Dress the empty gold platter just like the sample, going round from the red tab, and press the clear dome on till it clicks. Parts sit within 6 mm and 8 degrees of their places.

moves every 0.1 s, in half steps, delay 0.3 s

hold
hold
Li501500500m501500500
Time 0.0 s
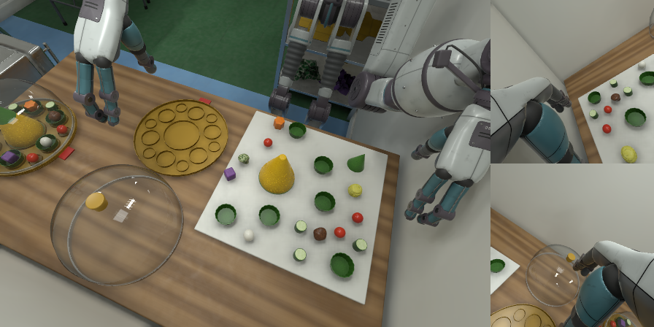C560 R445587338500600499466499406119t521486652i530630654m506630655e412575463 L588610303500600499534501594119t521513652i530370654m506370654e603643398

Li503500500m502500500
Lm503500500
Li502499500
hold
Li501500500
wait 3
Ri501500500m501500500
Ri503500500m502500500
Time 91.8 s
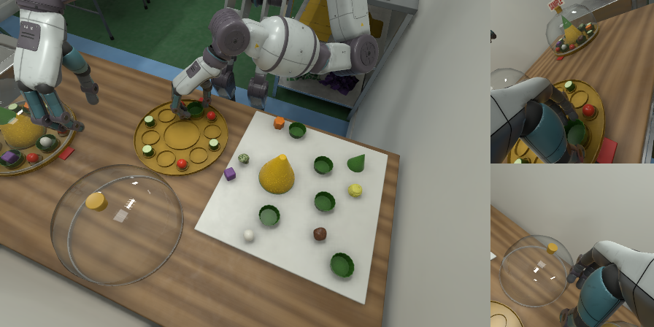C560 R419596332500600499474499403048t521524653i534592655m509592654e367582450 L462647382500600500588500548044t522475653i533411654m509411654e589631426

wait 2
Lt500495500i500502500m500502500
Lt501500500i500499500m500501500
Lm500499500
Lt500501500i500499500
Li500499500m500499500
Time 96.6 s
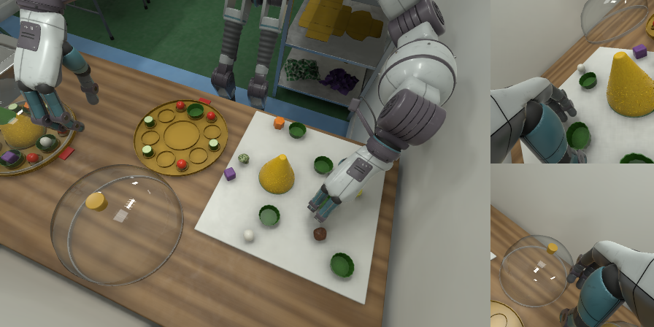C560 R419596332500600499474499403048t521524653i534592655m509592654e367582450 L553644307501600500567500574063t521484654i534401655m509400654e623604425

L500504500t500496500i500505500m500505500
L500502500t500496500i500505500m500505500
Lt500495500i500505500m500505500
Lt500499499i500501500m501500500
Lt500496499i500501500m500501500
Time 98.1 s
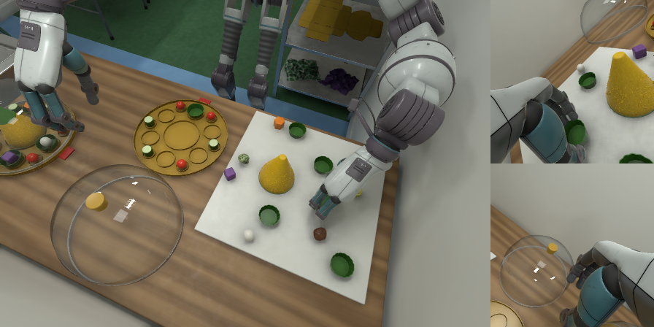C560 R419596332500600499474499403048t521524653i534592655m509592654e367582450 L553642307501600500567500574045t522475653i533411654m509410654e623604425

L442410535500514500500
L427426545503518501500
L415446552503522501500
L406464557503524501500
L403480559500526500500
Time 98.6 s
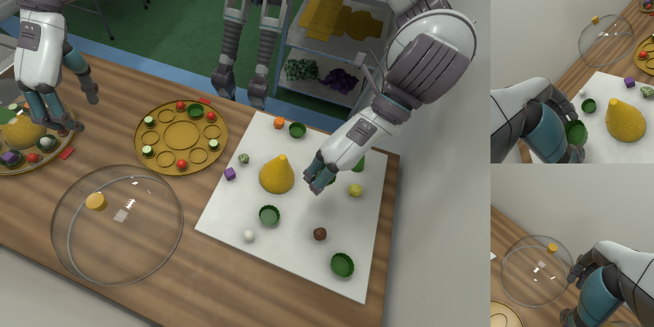C560 R419596333500600499474499403048t521524653i534592655m509592654e367582450 L543618313501600498573501568045t522475653i533411654m509410654e624598420

L401494560501526502500
L399504561503526501500
L399512561503524501500
L400516559501524502500
L403522559501524502500
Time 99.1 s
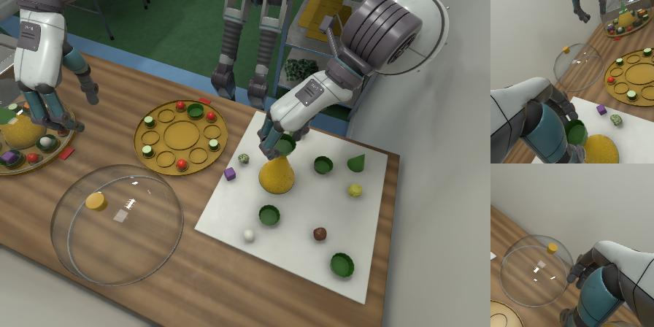C560 R419596332500600499474499403048t521524653i534592655m509592654e367582450 L520611328500600499586500552045t522475653i533411654m509410654e617599415

L403526559500526500500
L403530559500526500500
L404532558501524502500
L404532558501524502500
L404532558501524502500
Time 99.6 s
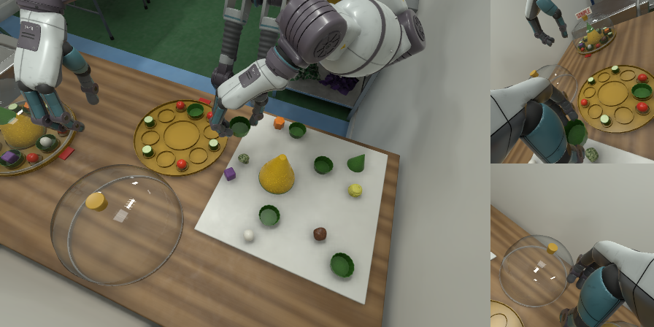C560 R419596332500600499474499403048t521524653i534592655m509592654e367582450 L495616343501600499595500532045t522475653i533411654m509410654e606606411

L403534559500524500500
L404536558500524500500
L404538558500524500500
L406538557501524502500
L409542558501524502500
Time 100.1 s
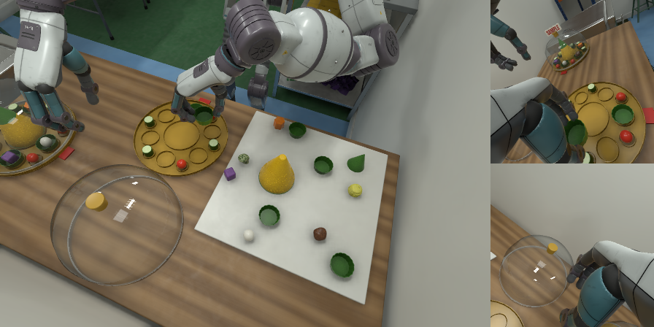C560 R419596332500600499474499403048t521524653i534592655m509592654e367582450 L471625358501600499599499512045t522475653i533411654m509410654e591613408

L410546555501522502500
L418550550500520500500
L430552543500516500500
L452548532500512500500
L474542518501508502500
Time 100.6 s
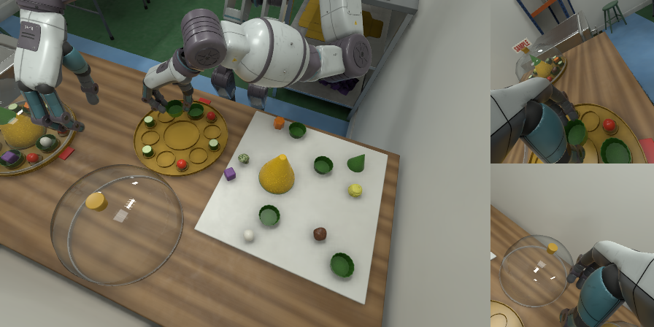C560 R419596332500600499474499403048t521524653i534592655m509592654e367582450 L448635372500600499600500492045t522475653i533411654m509410654e573619406

L490528506
L498514501
L500504500
hold
hold
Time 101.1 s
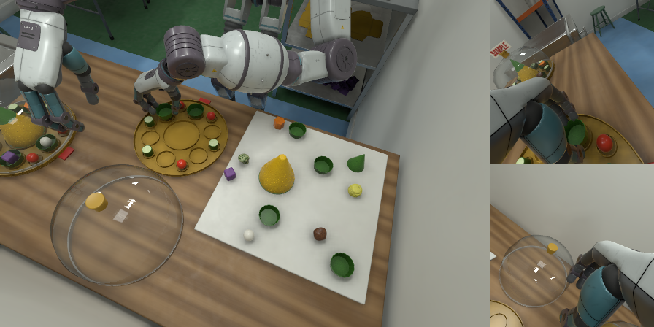C560 R419596332500600499474499403048t521524653i534592655m509592654e367582450 L439645378500600500599500484045t522475653i533411654m509410654e565624408

L500506500
L503512501i500504500m499505499
L501516502
L500514500
hold
hold
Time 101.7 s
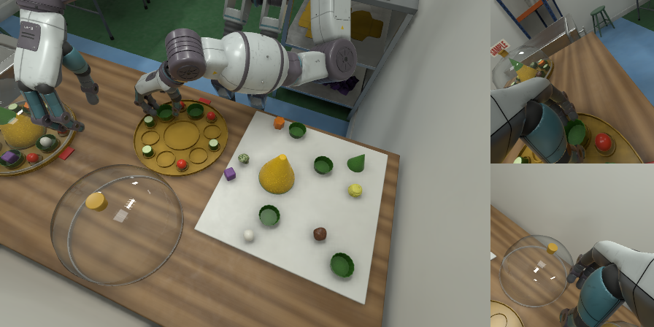C560 R419596332500600499474499403048t521524653i534592655m509592654e367582450 L440647378500600499599500484044t522475653i534411655m509411654e565624409

hold
Lt500494499i500503499m500504499
Lt500498500i500501500m500501500
L500502500500498500500t500501500i500499500m500499500
hold
Li500499500m500499500
Lt500501500i500499500m500499500
L500500500500498500500t500503500i500497500m500497500
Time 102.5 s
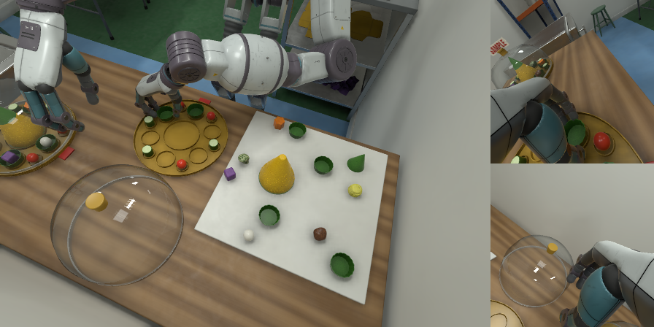C560 R419596332500600499474499403048t521524653i534592655m509592654e367582450 L439648378500600499599500484047t522477653i534410655m508410655e565625410

L500498500t500507500i500492500m500492500
L500488500t500509500i500490500m500490500
L504474500t500505500
L524456497500490500500
L548448494500480500500
L572452491500470500500m501500500
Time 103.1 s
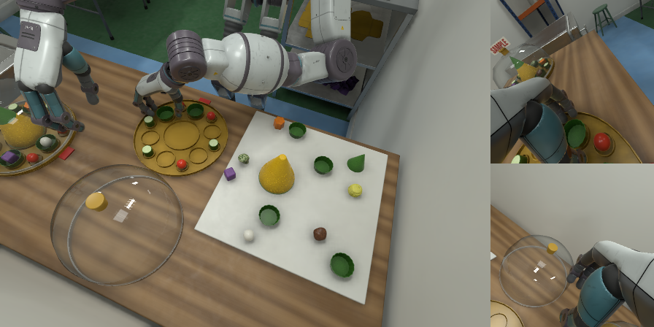C560 R419596332500600499474499403048t521524653i534592655m509592654e367582450 L439647378500600499599500485064t521485653i534400655m508400655e566625410

L588466491500464500500
L596478488500462500500
L596486488500462500500
L595490487500462500500
L595492487501460497500e580496543
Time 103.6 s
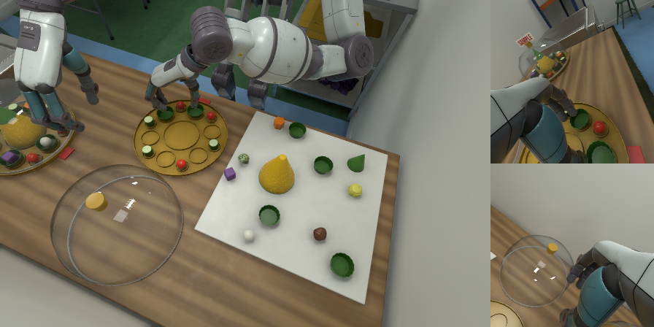C560 R419596332500600499474499403048t521524653i534592655m509592654e367582450 L455636376500600499600500507067t521486653i534399655m509398655e577623411

L596492488501460497500
L594494489499460498500
L594498489499462498500
L594498489500462500500
L595498487500462500500
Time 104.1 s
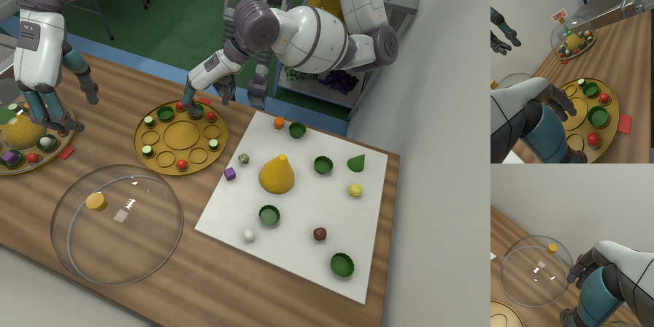C560 R419596332500600499474499403048t521524653i534592655m509592654e367582450 L479634373500600500591500540067t521486653i534399655m509398655e599622421

L595500487499460498500
L594502489501460497500
L593502490501462497500
L594502489499462498500
L595506487499460498500
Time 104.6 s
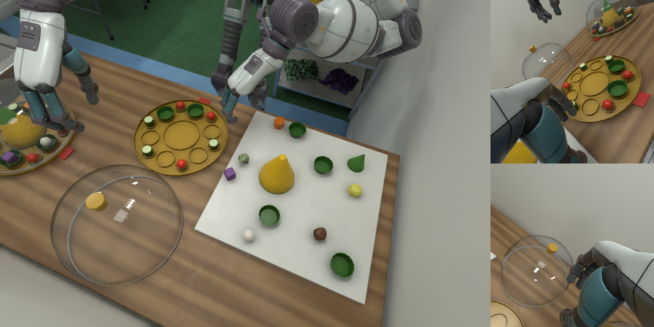C560 R419596332500600499474499403048t521524653i534592655m509592654e367582450 L502633370499600499573501569067t521486653i534399655m509398655e618617434

L596510488500460500500e548482555
L591514489500462500500e542486557
L588522491499464498500
L581528490501466497500
L557538493501476497500
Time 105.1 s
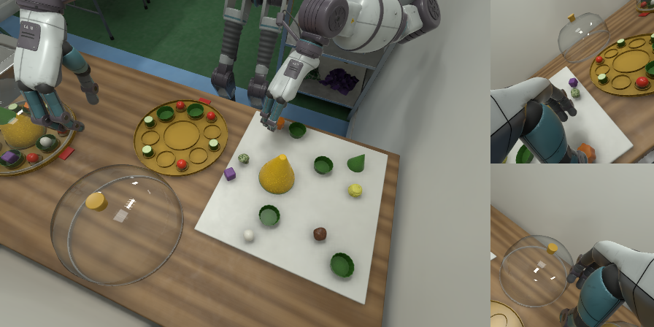C560 R419596332500600499474499403048t521524653i534592655m509592654e367582450 L526635367499600499545501589067t521486653i534399655m509398655e633611447

L532540495501486497500
L511530498
hold
L500502500
hold
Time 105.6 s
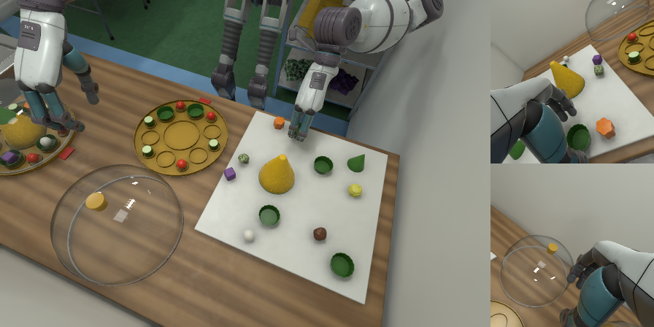C560 R419596333500600499474499403048t521524653i534592655m509592654e367582450 L541642365500600500526500597067t521486653i534399655m509398655e639610458

hold
L500510500t500496500i500504500m500504500
L500518500t500495500i500505500m500505500
L500520500t500495500i500505500m500505500
L500516500t500496500i500505500m500505500
Lt500496500i500505500m500505500
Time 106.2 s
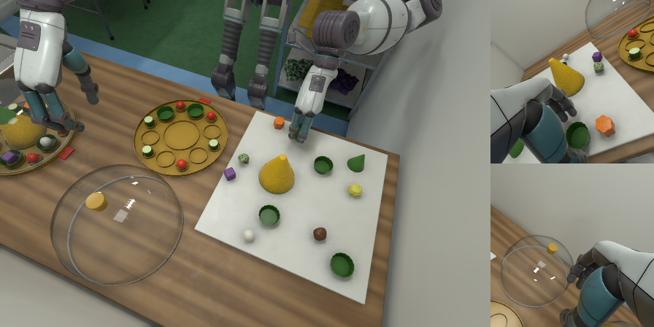C560 R419596332500600499474499403048t521524653i534592655m509592654e367582450 L541644365500600500526500597063t522484653i534401655m509400655e639611459

L500506500t500496500i500505500m500505500
Lt500496500i500505500m500505500
Lt500496500i500505500m500505500
Lt500499500i500501500m500501500
Lt500495499i499501499m500501499
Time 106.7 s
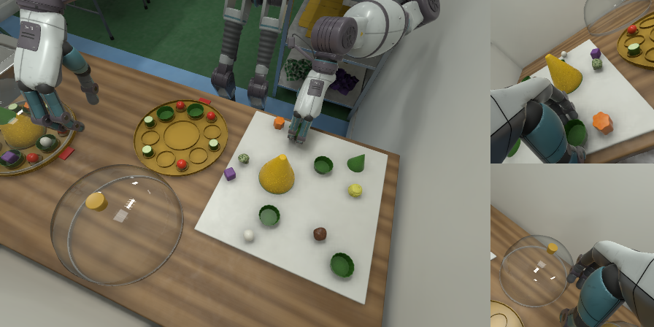C560 R419596332500600499474499403048t521524653i534592655m509592654e367582450 L541647365500600500526500597049t522478653i534409655m509408655e638612460

Lt500491499i499503499m499503499
Lt500491498i499504499
Lt501491499i500505500m500505499
L500494500t501491499m500506499
L500484500i500506499
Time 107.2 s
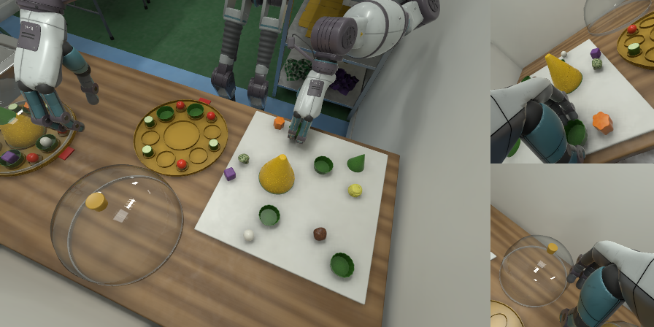C560 R419596332500600499474499403048t521524653i534592655m509592654e367582450 L541647365500600500526500597046t521476653i533410654m509410655e638612460

L492462498m500505499
L479440496500502500500
L455430495500506500500
L427434495500510500500
L404450493500512500500
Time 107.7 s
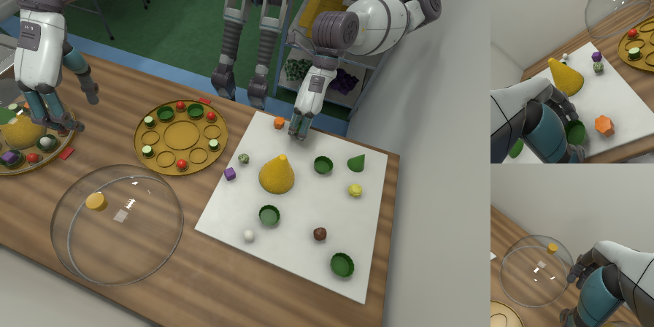C560 R419596333500600499474499403048t521524653i534592655m509592654e367582450 L540642364500600499526500597045t521476653i534412654m509411655e638611459

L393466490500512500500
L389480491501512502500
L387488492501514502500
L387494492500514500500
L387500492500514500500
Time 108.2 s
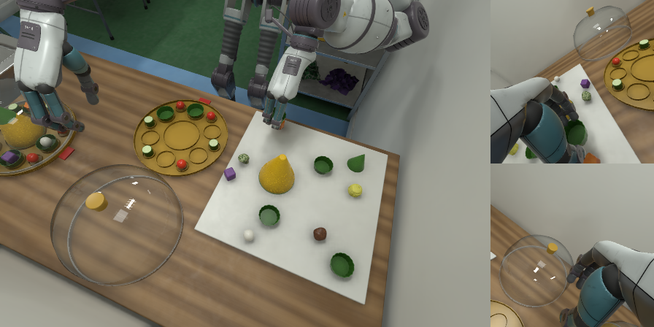C560 R419596332500600499474499403048t521524653i534592655m509592654e367582450 L520629363500600499534501594045t521476653i534412654m509411655e626616442

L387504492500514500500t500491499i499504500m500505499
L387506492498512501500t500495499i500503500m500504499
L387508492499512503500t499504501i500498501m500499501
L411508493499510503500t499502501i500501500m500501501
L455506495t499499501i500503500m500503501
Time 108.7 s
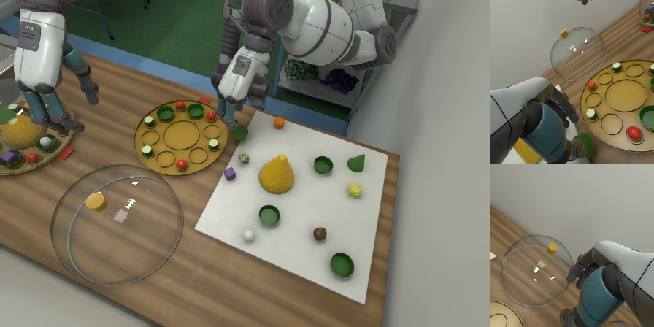C560 R419596332500600499474499403048t521524653i534592655m509592654e368582450 L491629361501600500545500589029t522466652i533417654m509416653e601624426

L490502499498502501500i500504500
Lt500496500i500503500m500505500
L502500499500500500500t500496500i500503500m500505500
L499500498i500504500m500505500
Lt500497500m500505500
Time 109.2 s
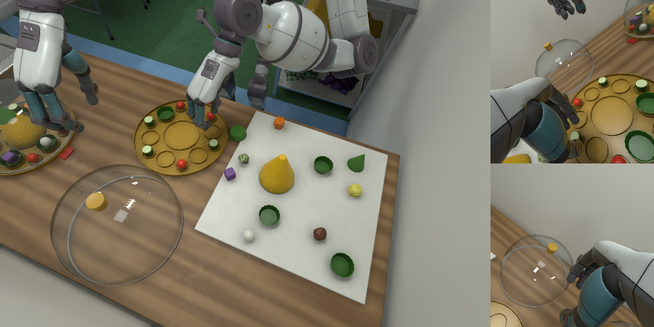C560 R419596332500600499474499403048t521524653i534592655m509592654e367582450 L477630360500600499550500587025t521465653i533420654m509420654e586628420

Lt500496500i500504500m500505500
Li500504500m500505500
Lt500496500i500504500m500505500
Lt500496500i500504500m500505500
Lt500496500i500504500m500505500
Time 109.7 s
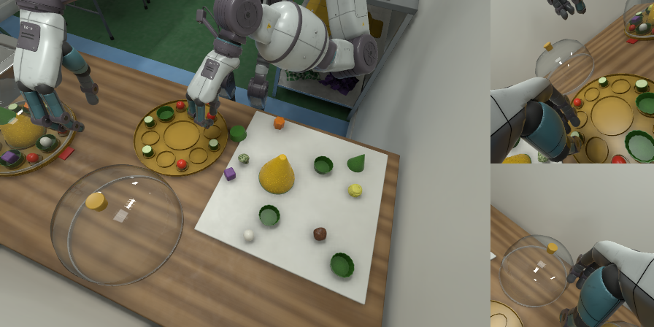C560 R419596332500600499474499403048t521524653i534592655m509592654e367582450 L477630360500600499550500587013t522460653i533425654m509428655e586628420

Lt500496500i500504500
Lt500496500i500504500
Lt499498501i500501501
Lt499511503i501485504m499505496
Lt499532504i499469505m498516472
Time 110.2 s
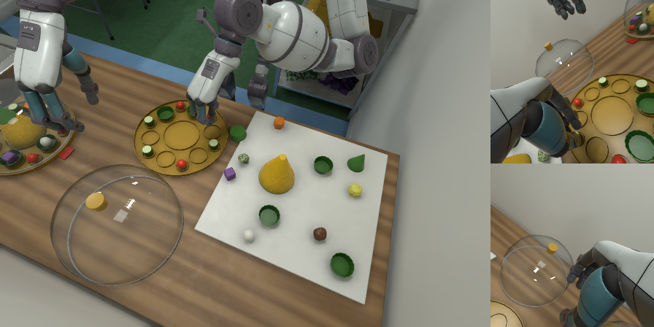C560 R419596332500600499474499403048t521524653i534592655m509592654e367582450 L477630360500600499550500587000t522454653i533431654m509435655e586628420

Lt501541501i493451499m498514451
Lt502537498i490459495m500502450
Lt501531495i493474494m502495471
Lt500520496i494487496
Lt499511497m501498497
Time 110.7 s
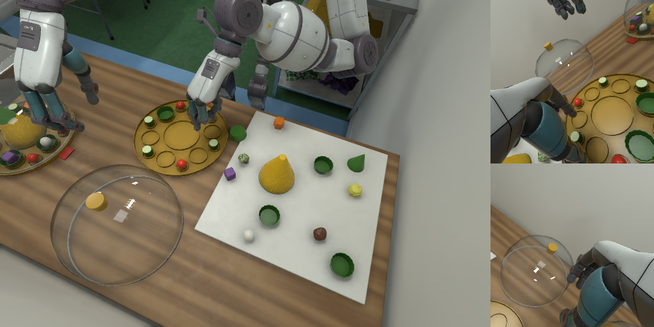C560 R419596332500600499474499403048t521524653i534592655m509592654e367582450 L477630360500600499550500587047t521488657i530390658m507452612e586628420

hold
hold
L503502501502500503500t500494501i500503501
L507502500504498507500t500490501i500506502
L513504499507496512500t500488501i500509502
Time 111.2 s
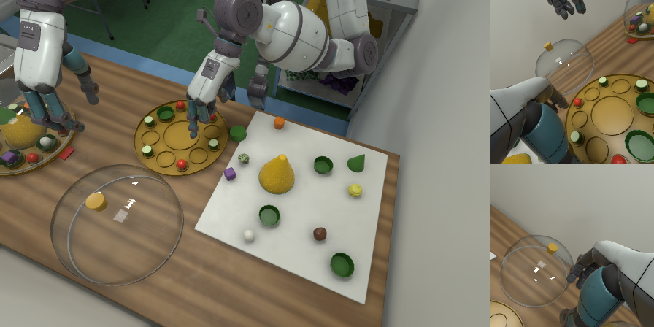C560 R419596332500600499474499403048t521524653i534592655m509592654e367582450 L477630360500600499550500587085t521513652i522370653m509446593e586628420

L518504498509496518500t500489500i500510501
L525508499512494523500t500489500i500510500
L528508499514492527500t500489500i500510500
L529508498512492528500i500510500
L528510499512494528500t500494500i500510500
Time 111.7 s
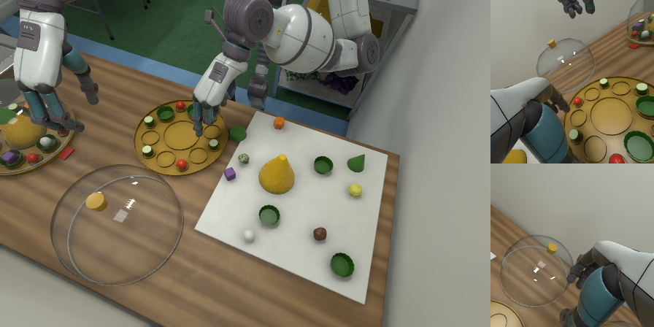C560 R419596332500600499474499403048t521524653i534592655m509592654e367582450 L479631360491599505548500588063t522498653i522383655m509445593e589629424

L529512501513494529500t500496500i500510500
L529512501513492529500t500497500i500504500
L529512498513492529500t500496500i500503500
L528510499513492529500i500503500m500500499
L528512499513492529500t499500500i500501500m499500500
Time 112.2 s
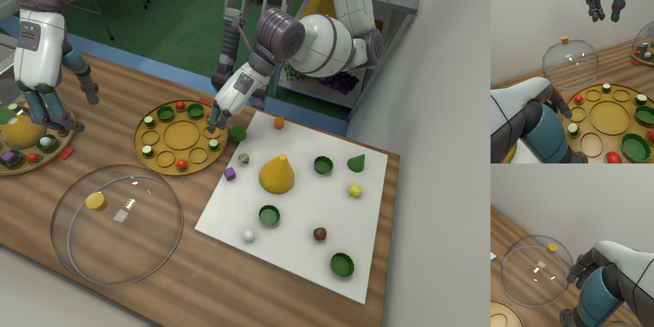C560 R419596332500600499474499403048t521524653i534592655m509592654e367582450 L485633360467593515542501591044t522487653i522399655m509445593e598633435

L529514501512492530500t500499500i500501500m500501500
L529514501511494529500i500499500m500500501
L529516501511494529500
L526516500510492531500i499500500
L526520500510492531500
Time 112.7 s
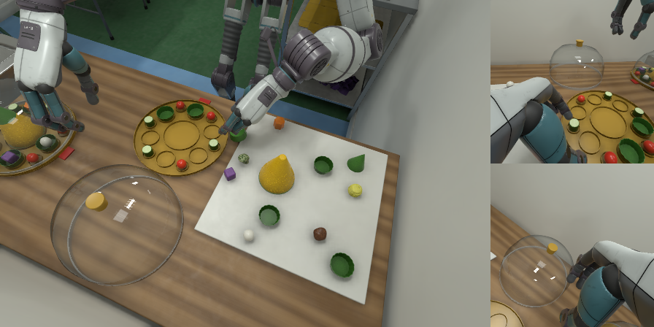C560 R419596332500600499474499403048t521524653i534592655m509592654e367582450 L491635360443580521536500593040t521484653i522401655m508446593e604637450

L524522502509492527500
L522526501507494524500
L513534502505496516500
L505536501
L500524500
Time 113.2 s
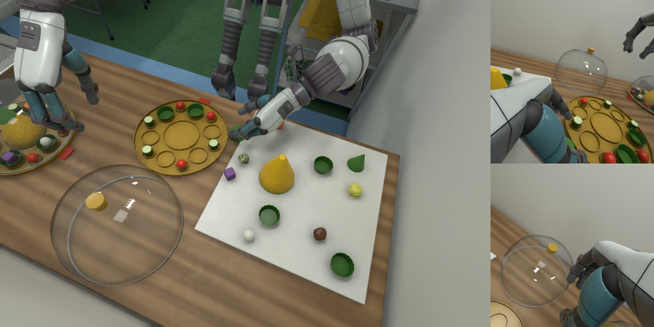C560 R419596332500600499474499403048t521524653i534592655m509592654e367582450 L497638361425562524530501595040t522484653i521401655m508445593e606641464

hold
L500502500
hold
hold
hold
L497516499t500499500i501502500
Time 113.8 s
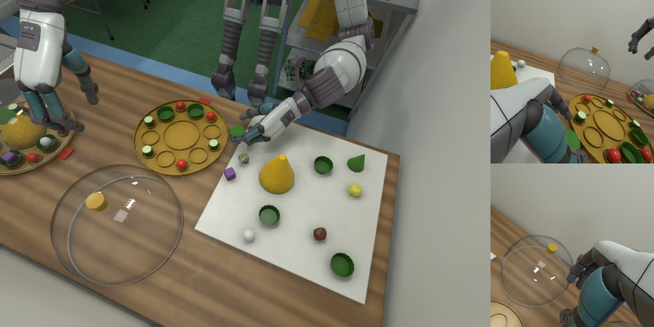C560 R419596332500600499474499403048t521524653i534592655m509592654e367582450 L498644361421557524529501596040t522484653i521401655m508445593e605642469

L497530499t500495500i501505500
L498536501i500505500
L500528500t500496500i500505500
L500518500t500496500i500506500
Li501506500
L500502500t500496500i501506500
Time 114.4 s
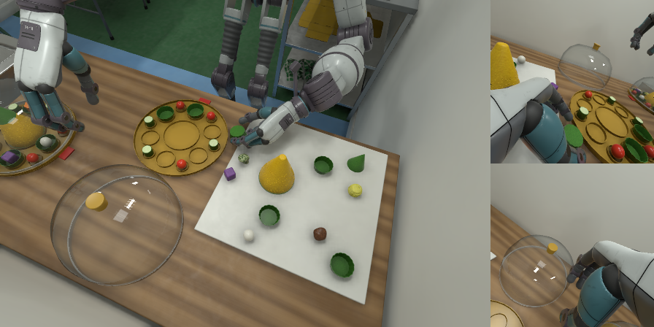C560 R419596332500600499474499403048t521524653i534592655m509592654e367582450 L498649361422557524529501596035t522480653i522405655m508445593e605643470

Lt500496500i501506500
Lt500498499i500503499m500500499
Lt500495499i500506498m500500497
Lt501491499i501509498m500501496
L500494500m500500496
